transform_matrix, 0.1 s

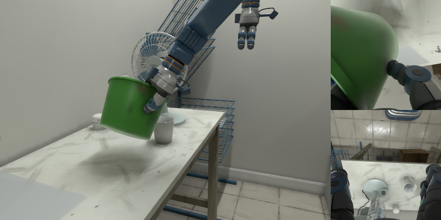R 470 -207 347, 0 0 -100, 0 100 0, 115, tips 0 -72 116, 15 70 117, -15 70 117. L 691 164 193, 49 30 -82, -69 71 -16, 0, tips 0 11 114, 15 -9 119, -15 -8 118. Camera 363 773 367, 39 -88 -27, -92 -40 -3
right matrix: -1.000 0.000 -0.001 0.470 0.000 1.000 0.000 -0.207 0.001 0.000 -1.000 0.347; gripper: 0.115; thumb: 0.000 -0.072 0.116; index: 0.015 0.070 0.117; middle: -0.015 0.070 0.117
left matrix: -0.535 -0.686 0.493 0.691 -0.638 0.710 0.297 0.164 -0.554 -0.156 -0.818 0.193; gripper: 0.000; thumb: 0.000 0.011 0.114; index: 0.015 -0.009 0.119; middle: -0.015 -0.008 0.118

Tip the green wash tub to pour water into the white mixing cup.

right matrix: -1.000 0.000 0.000 0.470 0.000 1.000 0.000 -0.207 0.000 0.000 -1.000 0.348
left matrix: -0.479 -0.722 0.499 0.688 -0.739 0.639 0.215 0.170 -0.474 -0.266 -0.839 0.184; thumb: 0.002 0.001 0.108; index: 0.015 -0.002 0.115; middle: -0.020 0.013 0.102
